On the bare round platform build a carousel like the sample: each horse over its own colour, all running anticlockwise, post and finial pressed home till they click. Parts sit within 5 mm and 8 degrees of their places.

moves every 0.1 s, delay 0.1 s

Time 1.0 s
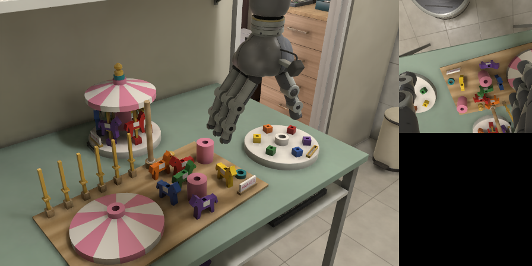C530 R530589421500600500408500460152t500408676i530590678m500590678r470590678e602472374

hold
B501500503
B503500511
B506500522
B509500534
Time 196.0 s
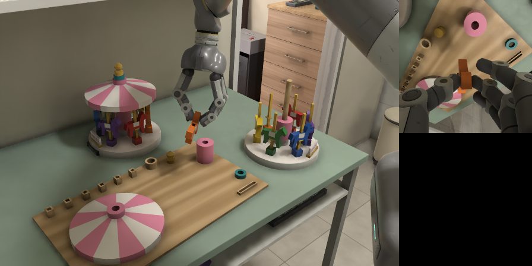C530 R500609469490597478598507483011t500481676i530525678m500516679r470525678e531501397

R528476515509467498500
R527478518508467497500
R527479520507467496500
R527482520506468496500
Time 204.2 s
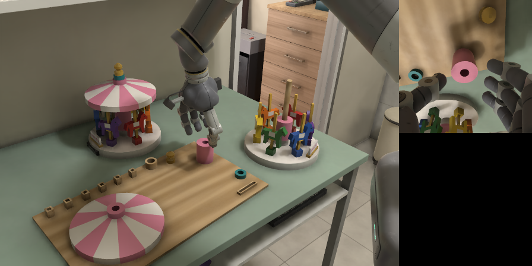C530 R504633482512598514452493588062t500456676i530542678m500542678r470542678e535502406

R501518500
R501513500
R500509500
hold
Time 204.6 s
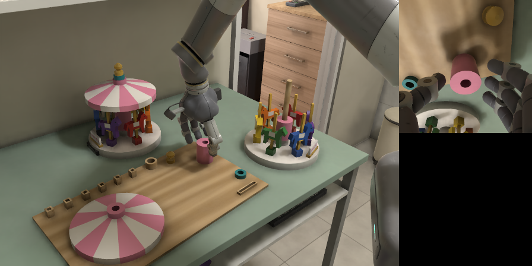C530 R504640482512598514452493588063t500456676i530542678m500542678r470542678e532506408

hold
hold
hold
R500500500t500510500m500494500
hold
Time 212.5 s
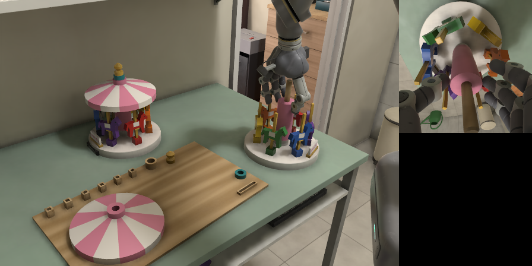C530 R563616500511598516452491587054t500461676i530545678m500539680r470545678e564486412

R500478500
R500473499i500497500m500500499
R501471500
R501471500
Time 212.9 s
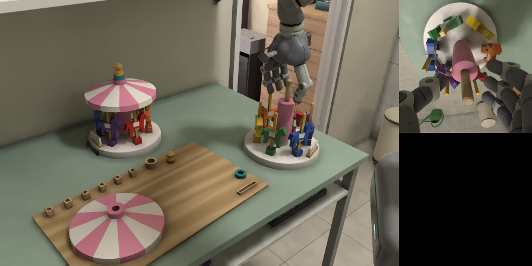C530 R563606500511598516452491587058t500458676i530541678m500540678r470541678e565483408

R500472500
R499472500
R497474498
R493476494500501500500
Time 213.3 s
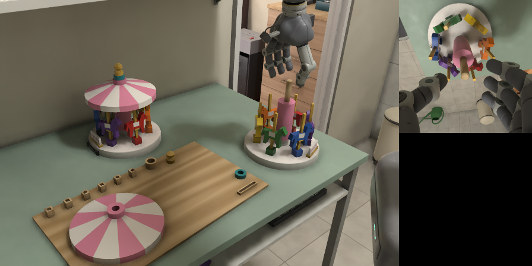C530 R563593500511598516452491587058t500458676i530540678m500540678r470541678e569479403

R480480484500504501500
R467485474500506501500
R457491466500508501500
R451497461499510502500
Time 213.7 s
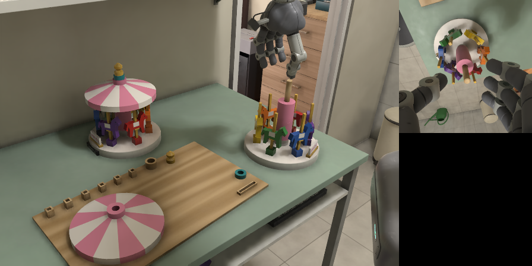C530 R552585491511598516458490590058t500458676i530540678m500540678r470541678e570476395

R450503460499511502500
R450506460500513503500
R450510460500514503500
R451513461499515503500
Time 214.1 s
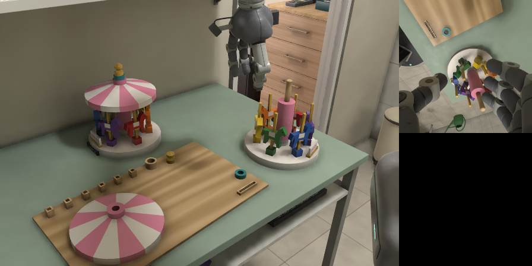C530 R530586473510599514477488597058t500458676i530540678m500540678r470541678e567474387

R451516461499516504500
R451518462500516504500
R453519462499516504500
R452521462499516504500
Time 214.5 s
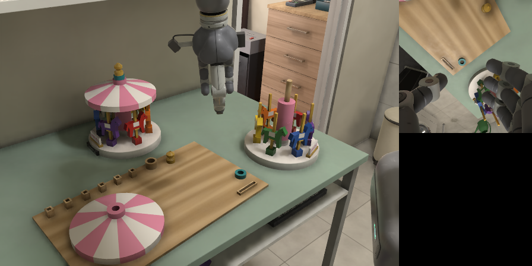C530 R508594455508599511501488599058t500458676i530540678m500540678r470541678e559476382

R453523463499516503500
R454524462499516503500
R454525463500515503500
R455526464500514503500
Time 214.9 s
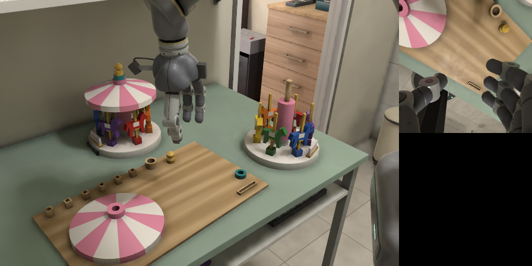C530 R487604438507599508526490596058t500458676i530540678m500540678r470541678e547482378

R455528464499513503500
R456529464499512503500
R459528467499510503500
R463525471500508502500
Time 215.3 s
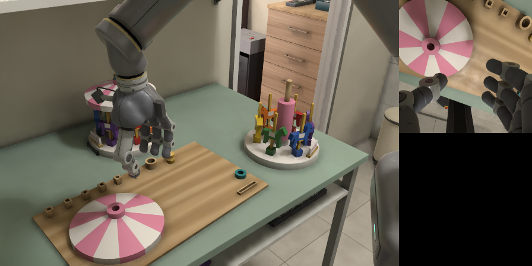C530 R467617422505600506545492589058t500458676i530540678m500540678r470541678e533492372

R470521477500506502500
R477517482500504502500
R485512488
R492507493499501501500
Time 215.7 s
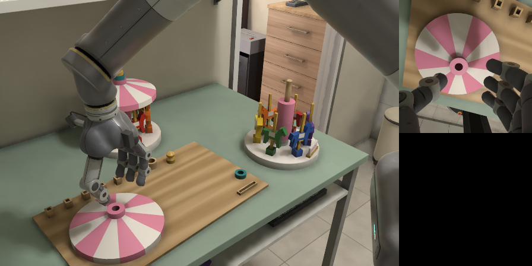C530 R455626412504600506553493585058t500458676i530540678m500540678r470541678e524501367

R497503498
hold
hold
hold
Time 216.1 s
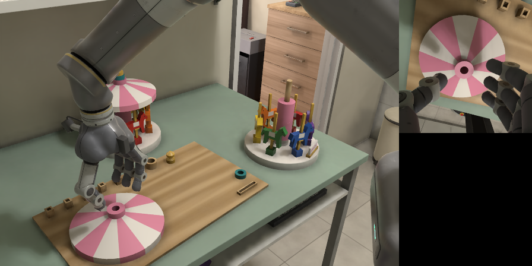C530 R454627411504600505553494584058t500458676i530540678m500540678r470541678e522503367

R500507500t500503500i500496500m500496500r500496500
R500515500t500504500i500498500m500498500r500498500
R500521500t500513497i500494499m500494499r500494499
R500523501t500503500i500499500m500498500r500499500
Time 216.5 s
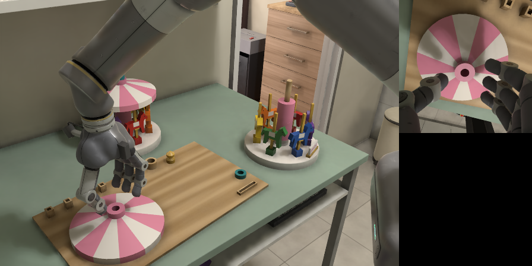C530 R454632411504600505553494584054t500461676i530538678m500538678r470538678e521504367

R501519500t500510498i500494499m500494499r500494499
R500512500t500496502i500500501m500500501r500500501
R500506500t500496501
Rt500494501
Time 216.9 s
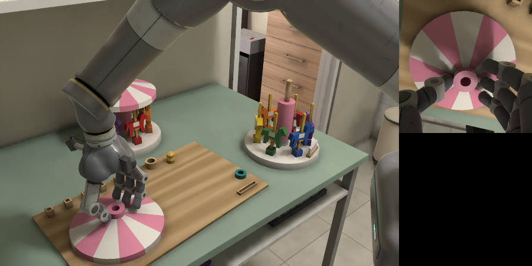C530 R454639411504600505553494584045t500466675i530535678m500535678r470535678e518509368

Rm500501500
hold
Rt500507500m500489500
Rt500507500m500490501
Rm500490501
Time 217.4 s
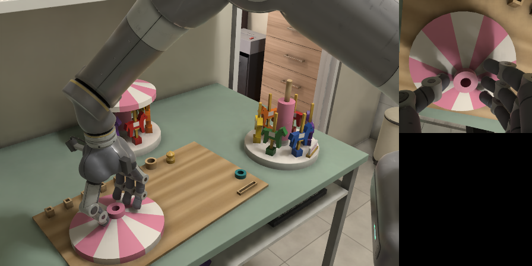C530 R454639411504600505553494584048t500463676i530536678m500534678r470536678e518509368

Rm500489500
Rm500488499
Rt500502500m500487498
Rt500504500
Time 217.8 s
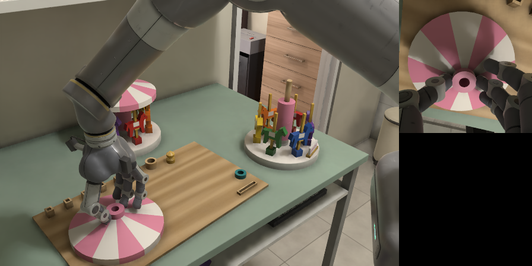C530 R454639411503600505553494584033t500468676i530536678m500525680r470536678e518509368

Rt500507500
Rt500509499
Rt500511498
Rt500513496
hold
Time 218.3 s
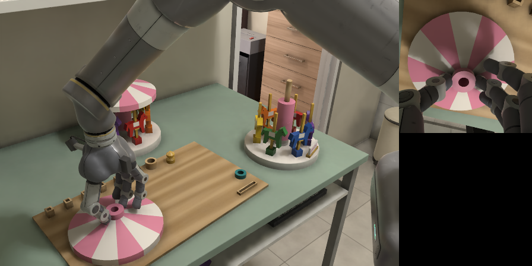C530 R453639411503600505553494584032t500468677i530536678m500524681r470536678e518509368

hold
Rt500500499
R501499500
R500494500500500500500
R500488501t500504498
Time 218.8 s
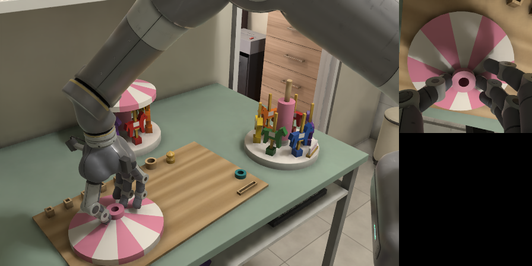C530 R454639411504600505553493584033t500467676i530536678m500523681r470536678e518509367

R505479503t500508498
R512473507500501500500t500511497
R522466515500502500500
R533464521500503500500
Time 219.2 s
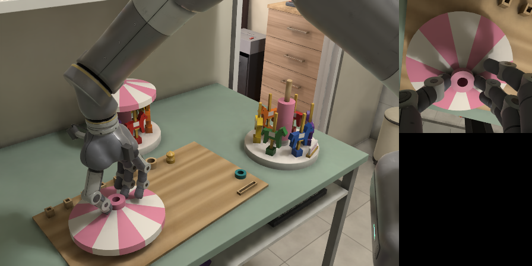C530 R456631412503600506554493584032t500466676i530536678m500522680r470536678e522503367

R541463526500504500500
R544464528500504499500
R546466529500504499500
R547468530500505499500
